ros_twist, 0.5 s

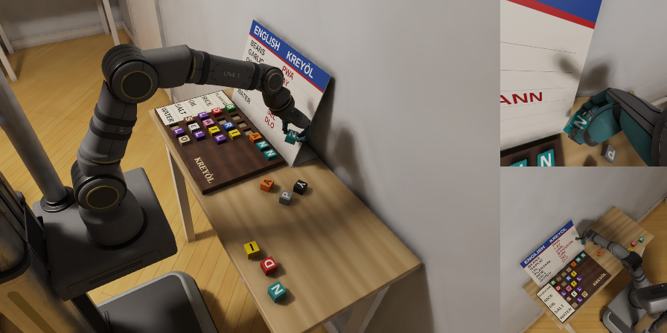R 573 -2 132, 5 34 -94, 68 -71 -21, 26, tips 13 19 104, 18 57 105, 3 58 105. Base. Camera 102 -632 755, 34 64 -69, 88 -47 0

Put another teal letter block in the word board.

twist: {linear: {x: -0.038, y: 0.217, z: 0.000}, angular: {x: 0.07, y: -0.08, z: -0.65}}
gripper: {position: 0.011}
thumb: {thumb_x: 0.000, thumb_y: 0.000, thumb_z: 0.000}
index: {index_x: 0.000, index_y: 0.000, index_z: 0.000}
middle: {middle_x: 0.000, middle_y: 0.000, middle_z: 0.000}
cmd_vel: {linear: {x: 0.000, y: 0.000}, angular: {z: 0.000}}
